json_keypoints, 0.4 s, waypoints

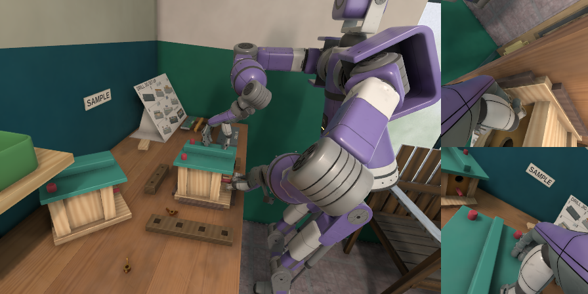R 393 53 163, 1 1 -100, 97 -26 1, 50, tips 15 15 124, 21 80 126, 4 81 125, -12 80 122. L 349 117 62, 98 -13 -15, 19 63 75, 0, tips 35 -65 102, 20 -42 64, 5 -40 64, -10 -38 59. Base. Camera 326 761 516, 6 -89 -45, -99 -13 11
{"right": {"points": [392.2, 52.6, 283.3, 359.7, 62.4, 163.0, 427.2, 44.3, 163.6], "thumb": [15.2, 15.4, 124.2], "index": [20.9, 79.8, 125.8], "middle": [3.9, 80.7, 125.4], "ring": [-12.4, 80.0, 121.7]}, "left": {"points": [231.5, 132.1, 80.0, 351.1, 123.0, 69.9, 347.2, 110.4, 54.9], "thumb": [34.9, -65.3, 102.1], "index": [20.3, -42.1, 63.6], "middle": [5.3, -39.7, 64.2], "ring": [-10.0, -37.6, 59.0]}, "base": [0.0, 0.0, 0.000]}

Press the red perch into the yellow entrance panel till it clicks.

{"right": {"points": [393.4, 51.9, 275.2, 359.6, 61.3, 155.1, 427.7, 43.0, 155.2], "thumb": [14.5, 13.9, 125.0], "index": [20.9, 78.7, 124.9], "middle": [3.9, 78.8, 126.4], "ring": [-12.5, 79.8, 121.7]}, "left": {"points": [233.5, 130.2, 79.1, 353.4, 123.3, 71.0, 350.0, 110.7, 55.8], "thumb": [34.7, -65.6, 101.8], "index": [20.4, -42.0, 63.4], "middle": [5.3, -40.6, 64.4], "ring": [-10.0, -37.7, 58.9]}, "base": [0.3, -0.1, 0.000]}
